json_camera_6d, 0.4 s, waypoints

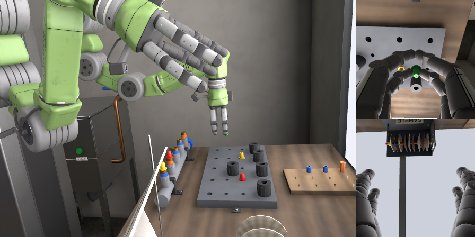R 47 -78 427, 86 52 -3, 20 -27 94, 126, tips 18 -74 147, 18 74 147, -18 74 147, -18 -74 147. L 147 40 1021, 11 96 26, 19 -28 94, 0, tips 18 5 146, 18 -8 146, -18 -11 147, -18 14 147. Base. Camera 409, -10 -96 -26
{"right": {"position": [0.047, -0.078, 0.427], "rotation": [-0.475, 0.812, 0.340, 0.203, -0.274, 0.940], "gripper": 0.126, "thumb": [0.018, -0.074, 0.147], "index": [0.018, 0.074, 0.147], "middle": [-0.018, 0.074, 0.147], "ring": [-0.018, -0.074, 0.147]}, "left": {"position": [0.147, 0.040, 1.021], "rotation": [-0.975, 0.055, 0.217, 0.194, -0.278, 0.941], "gripper": 0.000, "thumb": [0.018, 0.005, 0.146], "index": [0.018, -0.008, 0.146], "middle": [-0.018, -0.011, 0.147], "ring": [-0.018, 0.014, 0.147]}, "base": [0.000, 0.000, 0.000]}

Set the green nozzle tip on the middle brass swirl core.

{"right": {"position": [0.047, -0.078, 0.427], "rotation": [-0.475, 0.812, 0.340, 0.203, -0.274, 0.940], "gripper": 0.126, "thumb": [0.018, -0.074, 0.147], "index": [0.018, 0.074, 0.147], "middle": [-0.018, 0.074, 0.147], "ring": [-0.018, -0.074, 0.147]}, "left": {"position": [0.012, 0.053, 0.956], "rotation": [-0.976, 0.045, 0.215, 0.195, -0.276, 0.941], "gripper": 0.000, "thumb": [0.019, 0.003, 0.145], "index": [0.018, -0.003, 0.144], "middle": [-0.018, -0.006, 0.145], "ring": [-0.018, 0.008, 0.145]}, "base": [0.000, 0.000, 0.000]}
